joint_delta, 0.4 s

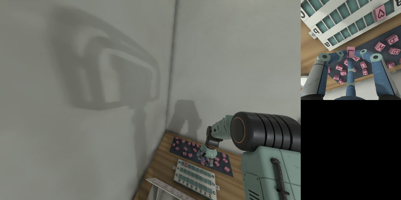R joints 22 35 96 4 40 -26, 472 -198 67, 1 -1 -100, 100 1 1, 20, tips 0 -19 147, 16 10 146, -14 8 145. Torso joints 261. Base. Camera 65 204 742, 90 -7 -44, -7 -100 0

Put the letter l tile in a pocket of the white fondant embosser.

R423412696492394355485t500502499i498496499m500500500
